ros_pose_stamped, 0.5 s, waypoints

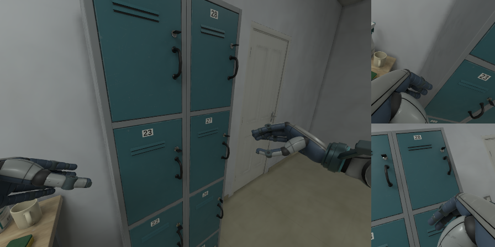R 511 -183 1333, 30 89 -33, 85 -9 51, 45, tips 15 15 122, 21 75 123, 4 75 123, -12 75 119, -28 86 105. L 360 227 1317, 59 -63 -50, -61 -76 24, 93, tips 15 10 122, 21 -103 119, 4 -105 123, -13 -106 119, -28 -102 98. Camera 143 5 1489, 96 5 -28, 5 -100 0
right_pose: {position: {x: 0.5111, y: -0.1829, z: 1.3331}, orientation: {x: -0.501, y: -0.645, z: -0.544, w: 0.192}}
right_gripper: {position: 0.0453}
right_thumb: {thumb_x: 0.0150, thumb_y: 0.0147, thumb_z: 0.1223}
right_index: {index_x: 0.0212, index_y: 0.0746, index_z: 0.1232}
right_middle: {middle_x: 0.0040, middle_y: 0.0755, middle_z: 0.1231}
right_ring: {ring_x: -0.0125, ring_y: 0.0752, ring_z: 0.1193}
right_little: {little_x: -0.0278, little_y: 0.0864, little_z: 0.1051}
left_pose: {position: {x: 0.3598, y: 0.2275, z: 1.3174}, orientation: {x: 0.835, y: -0.232, z: 0.426, w: 0.259}}
left_gripper: {position: 0.0931}
left_thumb: {thumb_x: 0.0149, thumb_y: 0.0098, thumb_z: 0.1220}
left_index: {index_x: 0.0213, index_y: -0.1034, index_z: 0.1191}
left_middle: {middle_x: 0.0039, middle_y: -0.1049, middle_z: 0.1229}
left_ring: {ring_x: -0.0126, ring_y: -0.1056, ring_z: 0.1194}
left_little: {little_x: -0.0283, little_y: -0.1015, little_z: 0.0984}

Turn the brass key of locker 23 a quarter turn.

right_pose: {position: {x: 0.5533, y: -0.1214, z: 1.2991}, orientation: {x: -0.425, y: -0.682, z: -0.592, w: 0.051}}
right_gripper: {position: 0.0322}
right_thumb: {thumb_x: 0.0150, thumb_y: 0.0213, thumb_z: 0.1224}
right_index: {index_x: 0.0212, index_y: 0.0711, index_z: 0.1233}
right_middle: {middle_x: 0.0041, middle_y: 0.0721, middle_z: 0.1221}
right_ring: {ring_x: -0.0125, ring_y: 0.0722, ring_z: 0.1193}
right_little: {little_x: -0.0279, little_y: 0.0764, little_z: 0.1070}
left_pose: {position: {x: 0.3599, y: 0.2276, z: 1.3173}, orientation: {x: 0.835, y: -0.232, z: 0.426, w: 0.260}}
